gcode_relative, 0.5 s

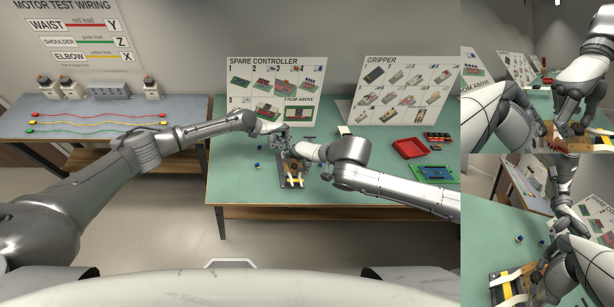R 496 -242 914, 4 1 -100, 73 68 3, 16, tips 16 28 123, 18 73 124, 7 47 70, -11 46 63. L 568 -224 930, -39 -51 -77, -48 82 -31, 0, tips 23 -48 87, 18 -54 135, 7 -47 80, -11 -43 71. Base. Head 0 55. Camera 124 -1 1530, 57 0 -82, 0 -100 0

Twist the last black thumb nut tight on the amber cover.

T1 G91 G1 X1.6 Y-0.6 Z-0.3 A-0.4 B0.3 C41.9 S15.4
T1 M100 (thumb) -0.5 1.2 0.0
T1 M100 (middle) 0.0 -0.5 5.4
T1 M100 (ring) 0.1 -2.4 5.1
T2 G91 G1 X0.3 Y0.3 Z-0.1
